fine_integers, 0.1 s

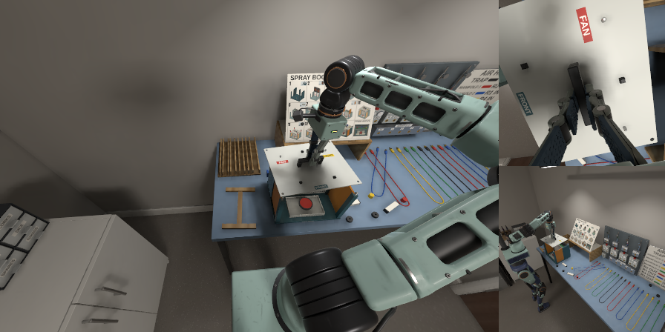R 413 -120 276, 0 1 -100, 99 11 0, 13. Base. Head -5 49. Camera -2 129 728, 66 -5 -75, -8 -100 0
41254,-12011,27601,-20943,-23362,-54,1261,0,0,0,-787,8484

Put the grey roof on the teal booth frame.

41396,-14028,25701,-22176,-22272,51,0,-10,-16,0,-761,8459
